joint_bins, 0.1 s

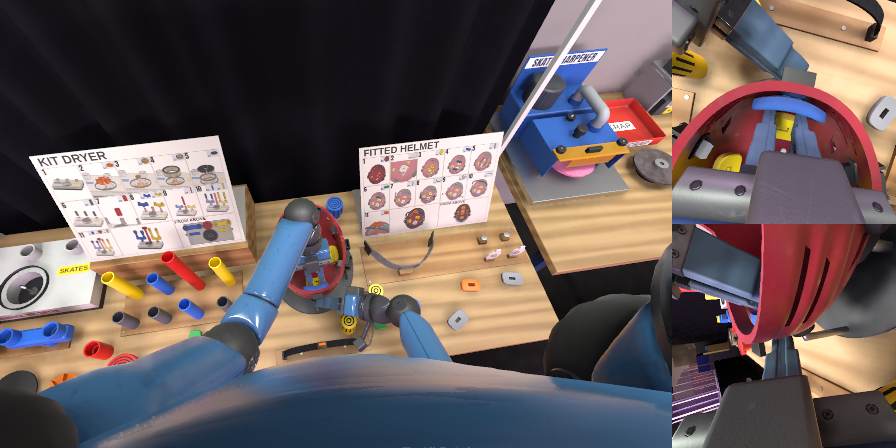R joints -9 -21 89 72 -52 -25, 335 -4 110, 34 82 -46, 9 -51 -85, 0. L joints -27 15 72 13 -105 -148, 393 3 119, -38 -5 -92, -7 100 -3, 20. Torso joints 837. Base. Head -8 61. Camera 96 -9 964, 48 -7 -88, -14 -99 0

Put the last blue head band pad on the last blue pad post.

128 129 127 128 128 128 0 128 127 128 128 128 128 55 128 128 128 128 128 128
